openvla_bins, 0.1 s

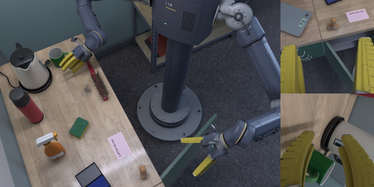R -395 -133 1532, -72 62 32, -46 -7 -89, 55. L 198 260 1152, -72 47 52, -30 -87 39, 110. Camera 2194, -2 -47 -88

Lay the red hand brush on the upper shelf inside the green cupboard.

132 130 129 134 141 125 125 128 128 128 128 128 128 255
